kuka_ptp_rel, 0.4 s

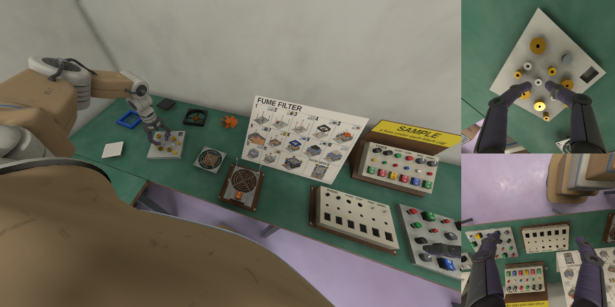R joints 147 60 -130 135 -80 26 69, 271 -363 312, 0 0 -100, 0 100 0, 126, tips 0 -74 146, 0 74 147. L joints 78 59 -115 58 -56 13 -107, 356 574 47, 0 0 -100, 93 -36 0, 22, tips 0 20 146, 0 -18 146. Torso joints 589. Base. Head 28 55. Camera 80 35 647, 50 27 -82, 47 -88 0

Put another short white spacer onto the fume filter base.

L: PTP_REL {A1 -2.20, A2 -1.51, A3 -0.13, A4 -2.55, A5 1.88, A6 1.03, A7 -0.13}
L: GRIP(10.9)
L: SET_thumb({thumb_x 0.0, thumb_y -5.1, thumb_z 0.0})
L: SET_index({index_x 0.0, index_y 5.4, index_z 0.0})
